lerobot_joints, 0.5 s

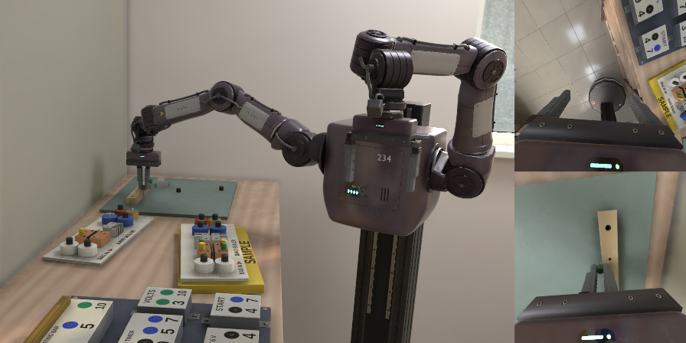R joints 7 118 -84 51 -28 64 38, 66 -834 60, 1 0 -100, 48 -88 0, 11. L joints 156 5 -142 76 -84 72 130, 493 137 318, 0 0 -100, 0 -100 0, 110. Torso joints 613. Base. Camera 1520 465 560, -84 -49 -22, -51 86 5
{"right_j1.pos": 7.4, "right_j2.pos": 117.6, "right_j3.pos": -84.4, "right_j4.pos": 50.8, "right_j5.pos": -28.5, "right_j6.pos": 64.4, "right_j7.pos": 38.0, "right_grip.pos": 10, "left_j1.pos": 156.3, "left_j2.pos": 5.5, "left_j3.pos": -142.5, "left_j4.pos": 75.7, "left_j5.pos": -83.9, "left_j6.pos": 71.6, "left_j7.pos": 130.1, "left_grip.pos": 100, "t1.pos": 612.9, "forward.pos": 0.0, "left.pos": 0.0, "turn_left.pos": 0.0}

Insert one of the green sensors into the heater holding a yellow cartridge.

{"right_j1.pos": 2.3, "right_j2.pos": 124.2, "right_j3.pos": -79.7, "right_j4.pos": 52.9, "right_j5.pos": -30.5, "right_j6.pos": 69.3, "right_j7.pos": 38.4, "right_grip.pos": 8, "left_j1.pos": 156.2, "left_j2.pos": 5.5, "left_j3.pos": -142.5, "left_j4.pos": 75.7, "left_j5.pos": -83.9, "left_j6.pos": 71.6, "left_j7.pos": 130.1, "left_grip.pos": 100, "t1.pos": 613.0, "forward.pos": 0.0, "left.pos": -0.1, "turn_left.pos": 0.0}
